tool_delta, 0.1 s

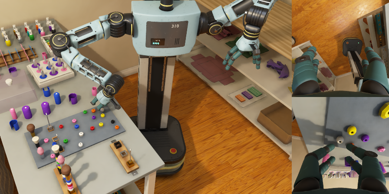R -193 1024 1052, -39 86 32, -62 0 -78, 27, tips 19 -21 131, 19 22 131, -19 21 131, -19 -21 131. L 427 715 995, 0 100 0, -99 0 -10, 112, tips 19 66 131, 19 -66 131, -19 -66 131, -19 66 131. Base. Camera 1076, 2 68 74, 100 -4 0

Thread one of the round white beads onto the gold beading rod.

R503500506500500500499i500500500m500500500r500500500 L500500500500500500500 B500500500
